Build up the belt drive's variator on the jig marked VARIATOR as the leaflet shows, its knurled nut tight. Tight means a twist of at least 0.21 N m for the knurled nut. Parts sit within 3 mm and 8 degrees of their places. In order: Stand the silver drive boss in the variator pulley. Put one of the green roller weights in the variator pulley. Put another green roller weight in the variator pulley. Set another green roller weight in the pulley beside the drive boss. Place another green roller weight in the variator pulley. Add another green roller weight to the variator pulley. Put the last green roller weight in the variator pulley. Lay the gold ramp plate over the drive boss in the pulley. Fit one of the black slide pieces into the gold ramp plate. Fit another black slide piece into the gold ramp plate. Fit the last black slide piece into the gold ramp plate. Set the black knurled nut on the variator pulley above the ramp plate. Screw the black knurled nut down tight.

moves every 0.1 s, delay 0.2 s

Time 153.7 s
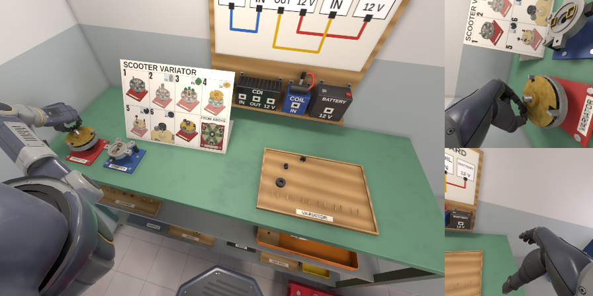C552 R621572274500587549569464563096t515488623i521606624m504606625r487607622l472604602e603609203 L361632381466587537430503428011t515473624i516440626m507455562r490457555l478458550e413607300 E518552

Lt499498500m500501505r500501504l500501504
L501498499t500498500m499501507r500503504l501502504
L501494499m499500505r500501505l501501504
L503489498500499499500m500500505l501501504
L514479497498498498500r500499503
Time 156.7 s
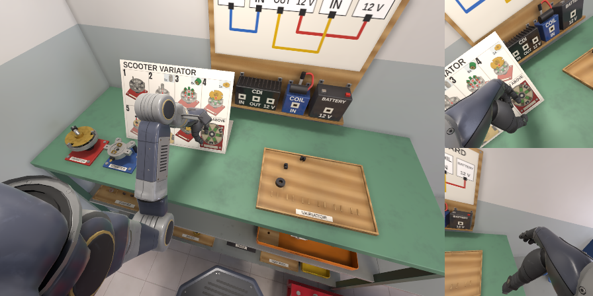C552 R621572274500587549569464563096t515488623i521606624m504606625r487607622l472604602e603609203 L487621360517599497467503406015t515474624i515432625m506457574r490460566l479461560e456628287 E518552

L549508491498496492500
L548509491498496492500
L548510491498495492500
L548511491499495492500
L547513491499495492500
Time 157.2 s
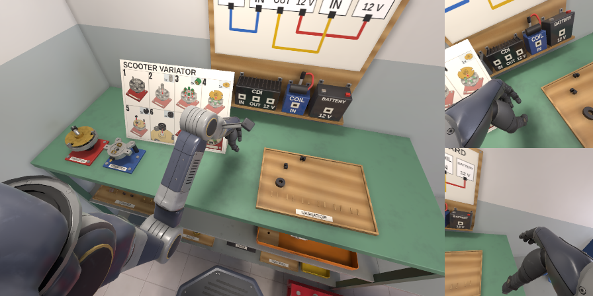C552 R621572274500587549569464563096t515488623i521606624m504606625r487607622l472604602e603609203 L515626355531595495475503403015t515474624i515432625m506457574r490460566l479461560e461629283 E518552

L547514491499496492500
L544516492499496492500
L539518493499496492500
L528516496500496494500
L515512498500497496500
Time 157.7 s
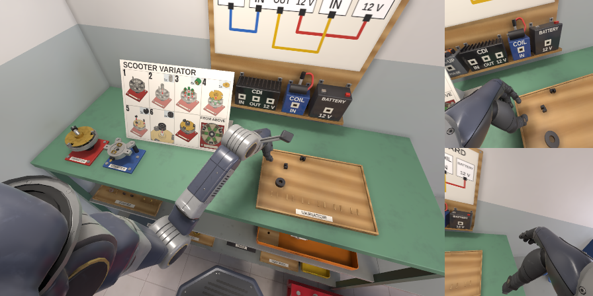C552 R621572274500587549569464563096t515488623i521606624m504606625r487607622l472604602e602609203 L543634351545589496484503401015t515474624i515432625m506457574r490460566l479461560e466629281 E518552

L505506499
L500502499
hold
hold
hold
